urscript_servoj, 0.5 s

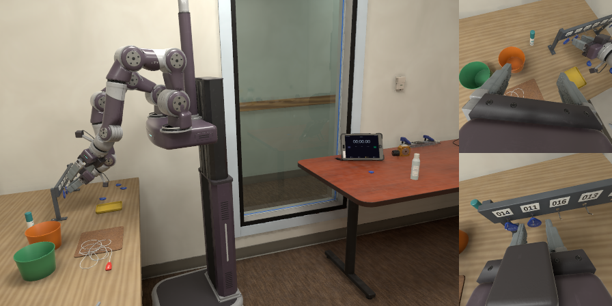R joints -12 58 53 75 19 -63 1, 521 -153 160, 84 -11 -53, -12 -99 1, 41. L joints 13 -3 75 93 118 37 14, 442 156 319, 58 -41 -70, -61 -79 -4, 94. Torso joints 872. Base. Camera 322 1496 710, -33 -90 -27, -93 36 -5
servoj([-0.2179, 1.0079, 0.9194, 1.3123, 0.3293, -1.1020, 0.0216]) # right
rq_move(144) # right
servoj([0.2327, -0.0448, 1.3103, 1.6230, 2.0590, 0.6542, 0.2511]) # left
rq_move(0) # left
set_torso([0.872])
set_base([0.000, 0.000, 0.0000])

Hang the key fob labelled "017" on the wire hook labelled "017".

servoj([-0.1970, 1.0715, 0.8758, 1.2406, 0.3157, -1.0504, 0.0019]) # right
